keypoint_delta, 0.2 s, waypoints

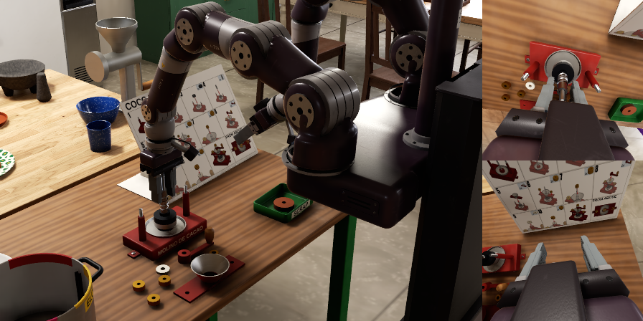R 23 739 1609, -57 70 43, 61 0 80, 70. L -186 799 1389, 0 100 0, 65 0 76, 34. Base. Camera 1786, 0 45 89, 100 0 0

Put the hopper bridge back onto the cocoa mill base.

R500500500 L502484498 B500500500
